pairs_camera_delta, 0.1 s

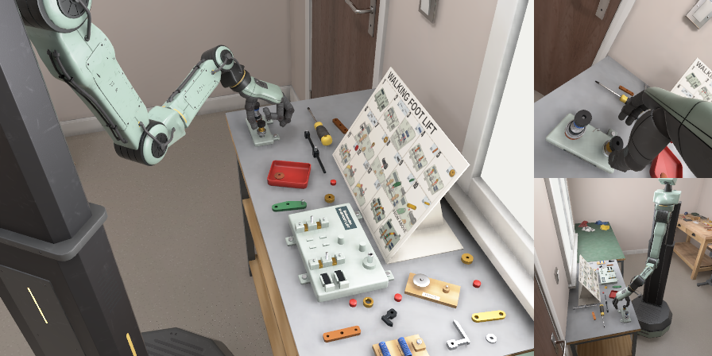R 5 -168 1589, 8 76 65, 98 -16 7, 63, tips 17 13 148, 31 95 150, 8 96 150, -13 49 80. Base. Camera 965, -5 -76 -65

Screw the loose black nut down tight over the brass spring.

position x=-1 y=-2 z=+2 rotation rx=+0.0 ry=+0.0 rz=+0.1 grip=-1 thumb thumb_x=+4 thumb_y=+2 thumb_z=+0 index index_x=+0 index_y=+0 index_z=+0 middle middle_x=+0 middle_y=+1 middle_z=+0 ring ring_x=+0 ring_y=+0 ring_z=-1 | base forward=+0 left=+0 turn_left=+0.0
